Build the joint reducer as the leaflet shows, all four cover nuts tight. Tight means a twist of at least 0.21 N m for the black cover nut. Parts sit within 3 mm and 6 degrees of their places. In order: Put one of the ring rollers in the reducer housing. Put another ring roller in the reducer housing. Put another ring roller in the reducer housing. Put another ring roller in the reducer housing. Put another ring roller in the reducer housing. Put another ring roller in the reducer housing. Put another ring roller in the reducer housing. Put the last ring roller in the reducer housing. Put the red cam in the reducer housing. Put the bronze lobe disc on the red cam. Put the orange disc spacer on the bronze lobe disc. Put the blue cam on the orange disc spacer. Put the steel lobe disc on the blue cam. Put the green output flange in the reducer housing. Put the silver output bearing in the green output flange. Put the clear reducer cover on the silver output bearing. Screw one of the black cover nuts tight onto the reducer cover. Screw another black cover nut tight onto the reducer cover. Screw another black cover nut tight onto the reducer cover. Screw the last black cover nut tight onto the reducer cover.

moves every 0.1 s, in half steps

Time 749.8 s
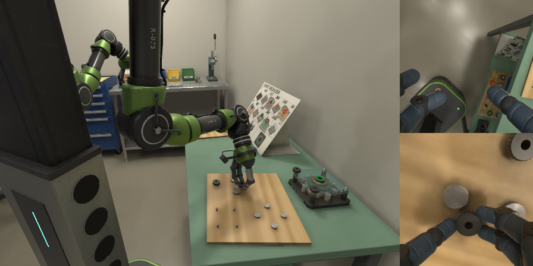C524 R535619405500600500463500593020t500482645i512519647m488519646e467545364 L413553527505598517595490528057t500531645i512443647m488471647e383545440

R526450502500490500500i500494498
R555444506500478500500
R591444512502466502500
R623446515500454502500
R646454518500446500500
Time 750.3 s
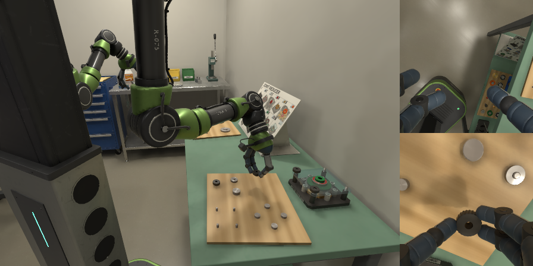C524 R551608407499600500444499583020t500482645i512519647m488519646e472546369 L413553527505598517595490528057t500531645i512443647m488471647e383545440

R658462519500440500500
R662474519502438500500
R666484519502436500500
R668492520502436498500
R668496522502436498500
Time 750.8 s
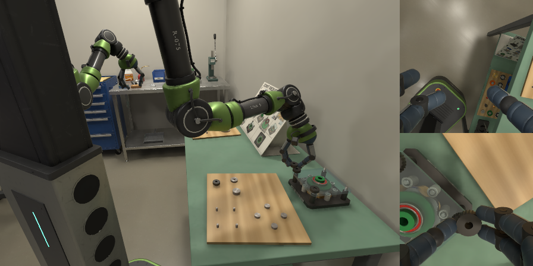C524 R586604412497600500413497550020t500482645i512519647m488519646e492546382 L413553527505598517595490528057t500531645i512443647m488471647e383545440

R660498521502438498500
R644500518502444498500
R615504514502454498500
R581508510504468498500
R549510507504482498500
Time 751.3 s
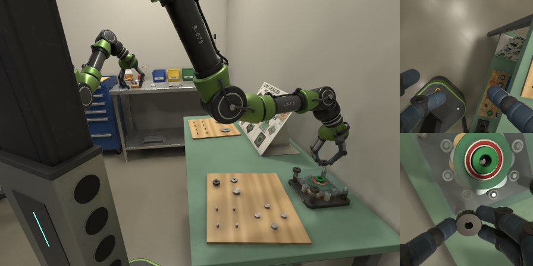C524 R612605415497600500402497517020t500482645i512519647m488519646e514540389 L413553527505598517595490528057t500531645i512443647m488471647e383545440

R520508505502492498500
hold
R498502500
hold
hold
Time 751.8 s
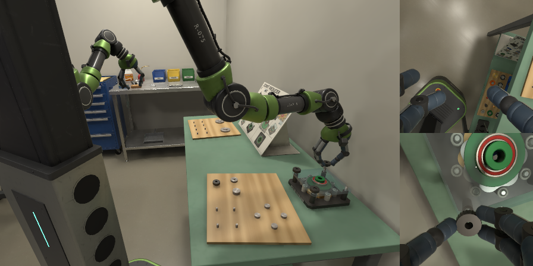C524 R614606416498600500401498515020t500482645i512519647m488519646e517539389 L413553527505598517595490528057t500531645i512443647m488471647e383545440

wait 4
R496496498
hold
R496496498
hold
hold
Rt500506499i500493498m500494498
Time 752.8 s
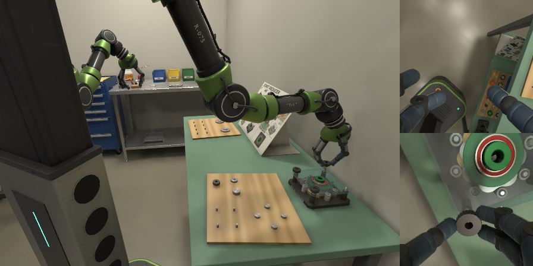C524 R614606416498600501401498515020t500482645i512519647m488519646e517539389 L413553527505598517595490528057t500531645i512443647m488471647e383545440

R498500500
R500502502
R500504502
R498504500
R498504500
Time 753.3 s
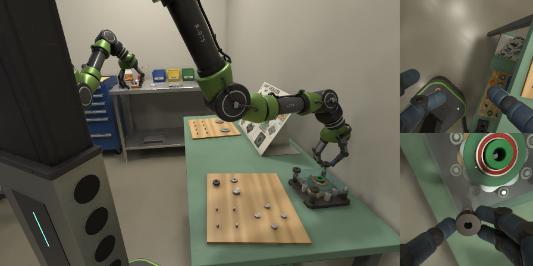C524 R614607416498600500401498515020t500481646i512518647m488518646e517539389 L413553527505598517595490528057t500531645i512443647m488471647e383545440

R498504498
R498504498
R498504498
R498504500
R498506500
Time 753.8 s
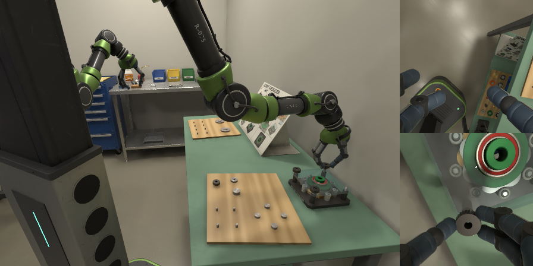C524 R614609416498600500401498515020t500481646i512518647m488518646e517539389 L413553527505598517595490528057t500531645i512443647m488471647e383545440

R498506500
R498506498
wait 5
R498500498
hold
hold
hold
hold
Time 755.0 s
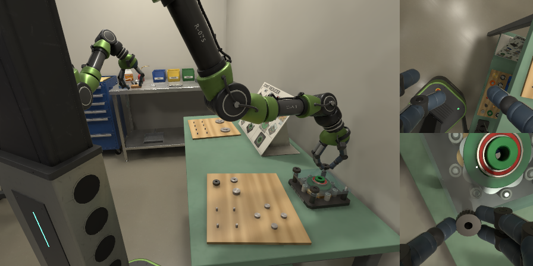C524 R614610416498600501401498515020t500481646i512518647m488518646e517539389 L413553527505598517595490528057t500531645i512443647m488471647e383545440

R498500498500518500500t500510496i500491497m500492497
R498498498500542500500t500511496m500491497
R498498498502574502500i500490497
R498498496504600506500t500511496m500491497
R498498496507616508500
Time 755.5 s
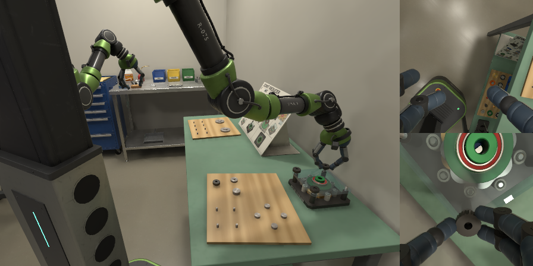C524 R614610416497600503413496548019t500482645i512517646m488518646e521537392 L413553527505598517595490528057t500531645i512443647m488471647e383545440

R498498496507622510500
R498498496507622508500
R498498496506624506500
R496498498504624502500
R496496498502622502500
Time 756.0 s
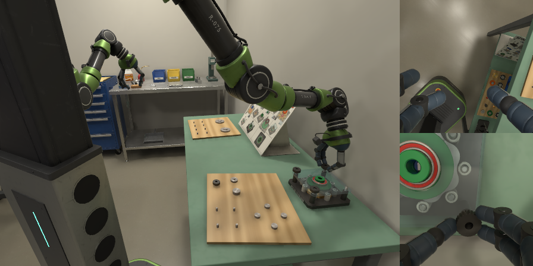C524 R614610415499599511483489598019t500482645i512518647m488518646e533528396 L413553527505598517595490528057t500531645i512443647m488471647e383545440

R496498500500616502500
R496498500500602502500
R498496500500570502500
R498496500500538502500
hold
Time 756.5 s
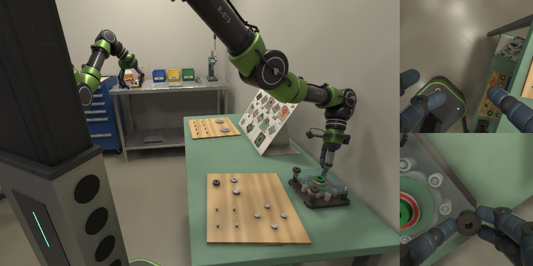C524 R613610415505599509545490589019t500482645i512518647m488518646e543520399 L413553527505598517595490528057t500531645i512443647m488471647e383545440

R500496500502504500500
hold
hold
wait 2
R500494500502486500500t500505498i500495498m500495498
R500492500502466500500t500501500i500499500m500500501
